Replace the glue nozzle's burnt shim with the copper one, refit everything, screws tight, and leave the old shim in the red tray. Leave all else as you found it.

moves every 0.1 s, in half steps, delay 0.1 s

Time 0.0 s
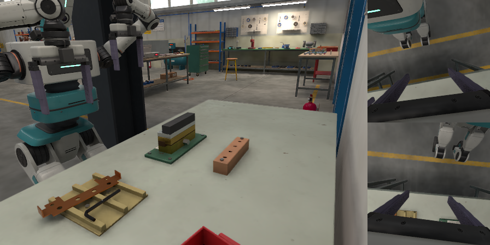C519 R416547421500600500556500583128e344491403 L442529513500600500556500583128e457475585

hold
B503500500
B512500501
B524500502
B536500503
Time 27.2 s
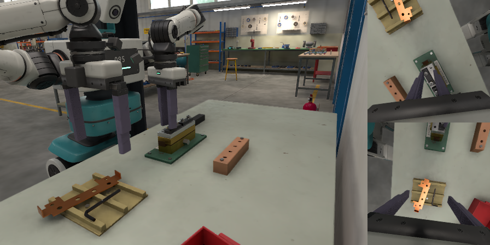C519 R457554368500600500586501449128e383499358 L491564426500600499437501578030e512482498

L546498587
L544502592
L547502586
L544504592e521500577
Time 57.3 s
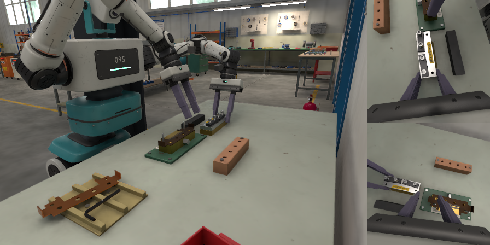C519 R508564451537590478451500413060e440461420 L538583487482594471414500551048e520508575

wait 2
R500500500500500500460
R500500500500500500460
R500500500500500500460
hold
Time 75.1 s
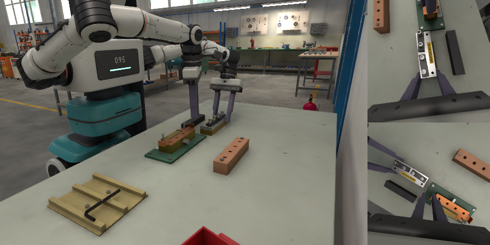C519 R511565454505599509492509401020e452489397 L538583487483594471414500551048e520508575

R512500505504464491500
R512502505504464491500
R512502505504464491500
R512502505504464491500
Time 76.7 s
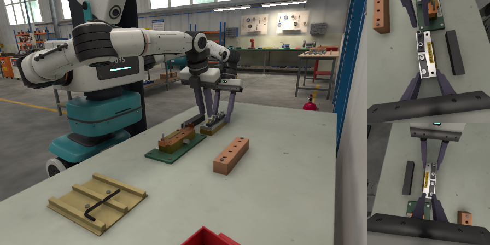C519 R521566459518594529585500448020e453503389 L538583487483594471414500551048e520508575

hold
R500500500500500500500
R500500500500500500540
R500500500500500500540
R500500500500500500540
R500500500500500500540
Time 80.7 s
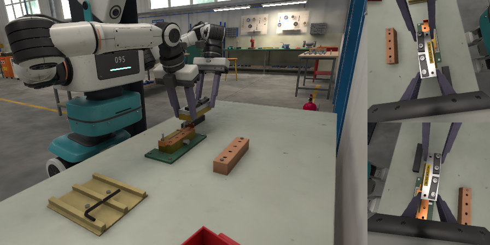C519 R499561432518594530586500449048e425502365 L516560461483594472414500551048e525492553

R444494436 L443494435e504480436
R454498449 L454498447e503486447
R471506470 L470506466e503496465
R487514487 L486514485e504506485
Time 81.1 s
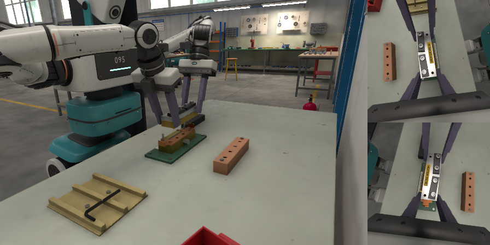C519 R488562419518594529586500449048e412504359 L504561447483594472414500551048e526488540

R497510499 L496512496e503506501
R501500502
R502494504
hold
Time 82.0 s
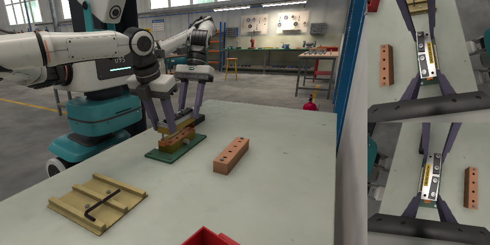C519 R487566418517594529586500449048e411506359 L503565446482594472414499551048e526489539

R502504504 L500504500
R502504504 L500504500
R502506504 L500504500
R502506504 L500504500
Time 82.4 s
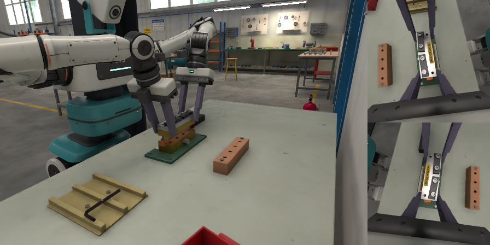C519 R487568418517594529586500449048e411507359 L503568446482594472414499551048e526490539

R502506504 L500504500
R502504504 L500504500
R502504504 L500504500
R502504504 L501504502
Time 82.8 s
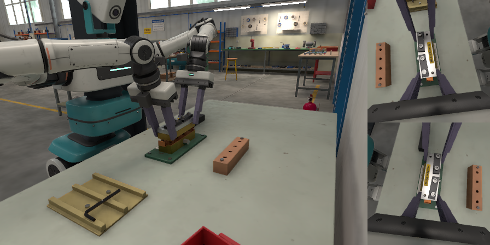C519 R487571418517594529586500449048e411508359 L503570446482594472414499551048e527491538

R502504504 L501504502
R502506504 L500504500
R501508502 L501512502
R501508502
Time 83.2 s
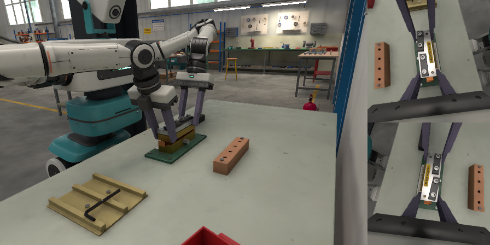C519 R487573418517594529586500448048e411509359 L503571446482594471414500552048e527492538

R500500500500500500500 L500496500500500500500
R500498500 L500494500
hold
hold
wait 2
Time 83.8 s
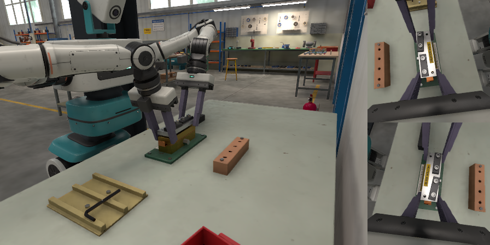C519 R487573419517594529586500448048e411509359 L503571446482594471414500552048e527492538

hold
R501498502 L501498502
L501504502
R501500502 L501508502
L500510500500500500500
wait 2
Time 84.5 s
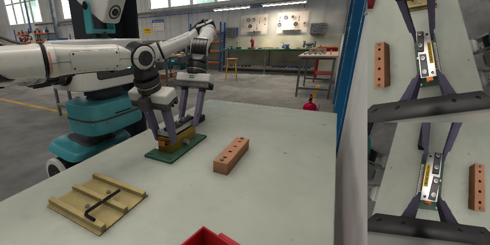C519 R487573419517594529586500448048e412509359 L503571446482594471414500552048e527493539

R501500502502500499508 L501510502500500500508
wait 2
R501502502
R500504500
hold
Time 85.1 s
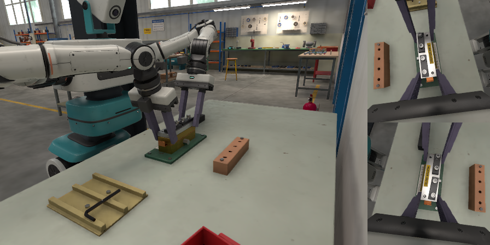C519 R487573419518594530586500448048e411510358 L503572446482594470414500552048e528493539

R500506500
hold
hold
R500500500 L500496500500500500500
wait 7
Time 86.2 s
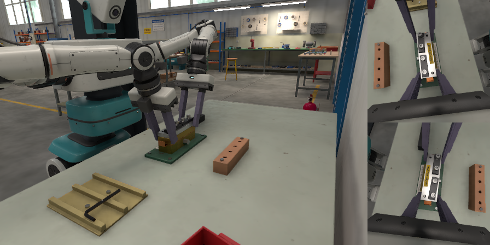C519 R487573419518594530586500448048e411510358 L503572446482594470414500552048e527493539

R500500500500500500512 L500500500500500500510
L500500500500500500508
hold
hold
hold
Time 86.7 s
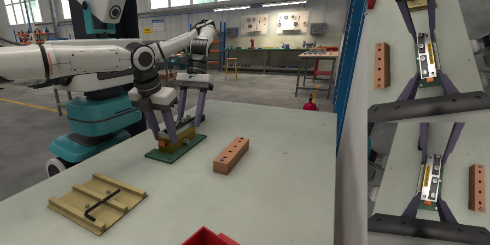C519 R487573419518594530586500448060e411510358 L503572446482594470414500552056e528493539

hold
R496500496 L500498500
R486496476495500503500 L501480502
R471492452489500505500 L499462503502498499500
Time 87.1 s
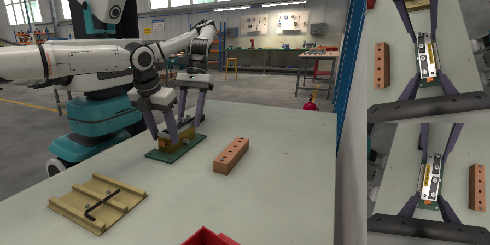C519 R486573417517594528586500448060e410510358 L503570446482594470414500552056e527492539

R458486429487500509500 L497462504510492497500
R449480416485500510500 L496472504516484496500
R446478411483500511500 L494484505520480495500
R444476410483500511500 L495496507522478491500
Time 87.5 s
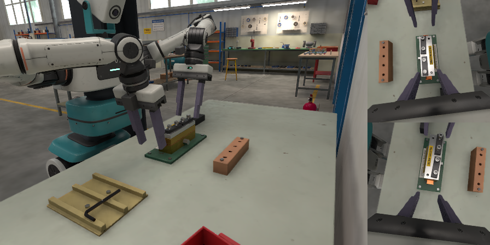C519 R475569399511598517586500448060e399508356 L503563447488597479409498542056e524486535

R445476409483500511500e453488499 L495500507522476491500
R445480409483500511500e458490501 L492500506522476491500
R452490408483500511500e462496501 L493500508521476489500
R461504408485502510500 L489502501520478490500
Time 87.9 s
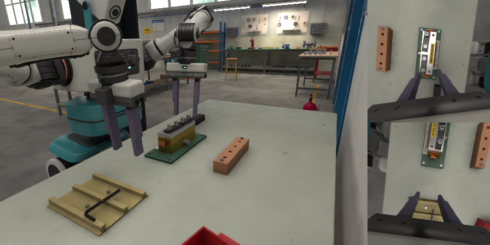C519 R463565379504600505586500448060e389507356 L501564449497600494403499524056e519479524

R482530419490504507500 L476500470513488494500
R501550435495506503500 L462500438e471492423
R508550453496506502500 L449502420e468498418
R505536470 L437500419e466506419
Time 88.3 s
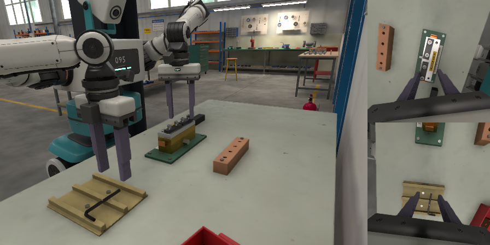C519 R462574364500600501584500445060e387510356 L495564438501600500402501519056e513476508

R504518487 L447500421e464510424
L435500419
L446498419
L441500422
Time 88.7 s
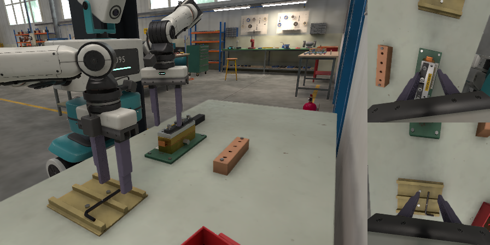C519 R463576362500600500583500445060e388510356 L484564421501600501402501519057e504479490

L488498445497494504500
L521500471496490506500
L557500485496488502500
L562500494498488501500
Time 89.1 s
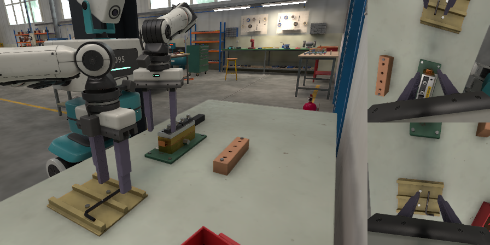C519 R462576362500600500583500445060e387510356 L488564413500600500401500512056e503484485

L555500526
L552500564
L553498583e544474579
L567498589
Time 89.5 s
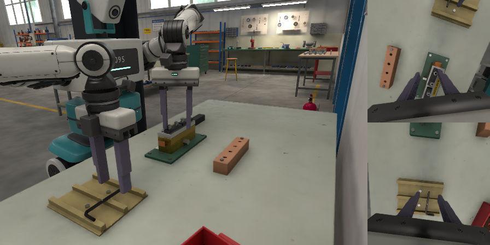C519 R462576362500600500583500445060e387510356 L498564424499600500400499510056e510481497

L568500587
L572500589
L559500587
L566498583
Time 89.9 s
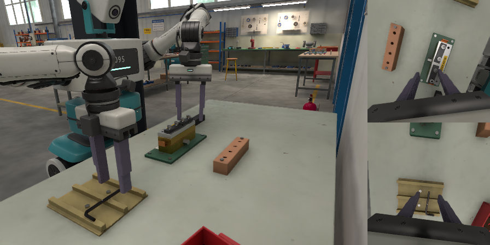C519 R462576362500600500583500445060e387510356 L510564442498600498400498509058e519480516

L514500555
L481500525e488480513
L440502510
L434498502
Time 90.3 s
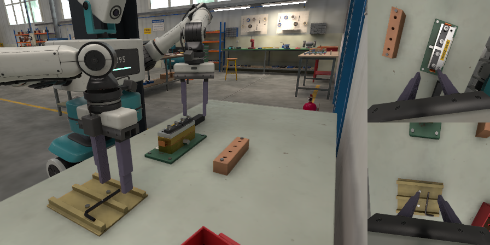C519 R463576362500600500583500445060e388511356 L506564450500600500400500509056e518477522

R500500500 L442498469
L446502433
L447502417
L431500411
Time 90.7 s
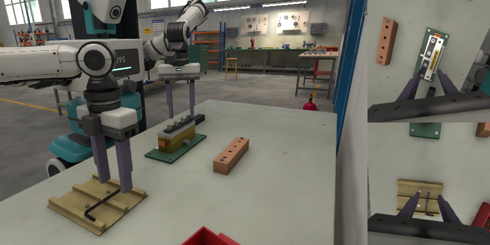C519 R463576362500600500583500445060e388511356 L496564439501600500400501508057e513476509

L428500413e457508414
L429500412
L439500414
L431500416
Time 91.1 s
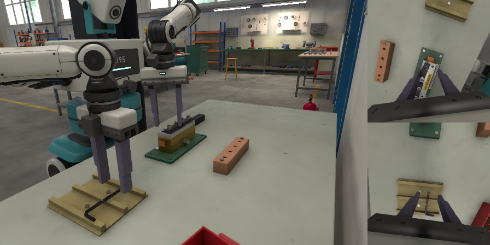C519 R463576362500600500583500445060e388511356 L484564421502600501400502509058e503479490

L485500443
L515500472
L559498488
L566500498
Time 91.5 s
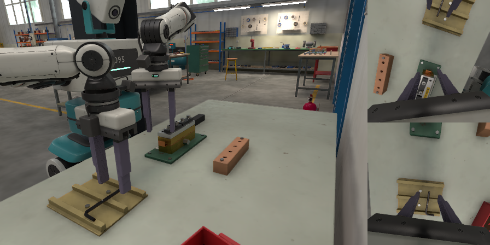C519 R462576362500600500583500445060e387511356 L488564412500600500400500509056e502483485

L560502530
L553500565
L552498581e544474579
L566498588
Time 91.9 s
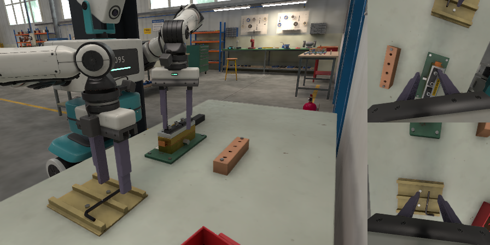C519 R462576362500600500583500445060e387511356 L498564424499600500400499510056e510481497

L568498587
L571498588
L558500585
L572500585
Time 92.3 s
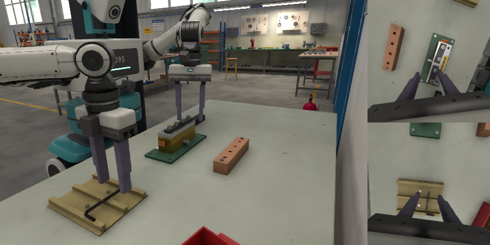C519 R462576362500600500583500445060e387511356 L510564442498600498400499509058e518480516

L540500554
L535500521
L504502500
hold
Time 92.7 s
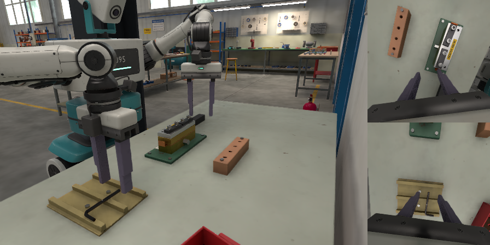C519 R463576362500600500583500445060e388511356 L515564449499600499400499509056e520480523

hold
hold
L488500495500514500500
L476500487500528500500e495496485
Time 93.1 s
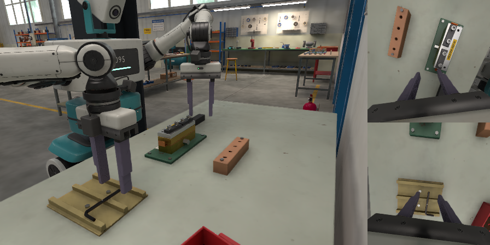C519 R463576362500600500583500445060e388510356 L514564448500600500401500513056e520480522

L466500477500532500500
L461500466500532500500
L454500447500528500500
L445500431500524500500
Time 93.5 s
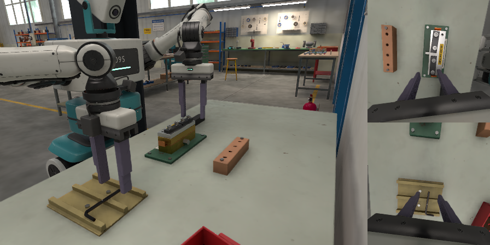C519 R463576362500600500583500445060e388510356 L505564441500600500407500536056e518480513

L440500425500520500500
L444502428500520500500
L456508444498516501500
L471514463498510501500
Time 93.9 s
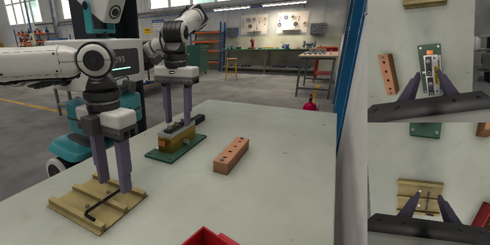C519 R462576362500600500583500445060e388510356 L493564425500600501413500550056e512483497

L487510482
hold
hold
hold
